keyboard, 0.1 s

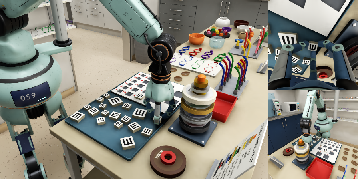R 75 462 565, -1 100 0, 74 1 -67, 28, tips 0 -22 146, 19 12 146, -17 11 146. Base. Camera 485, -1 52 85, 100 2 0

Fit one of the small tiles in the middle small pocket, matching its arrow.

> r5 x15
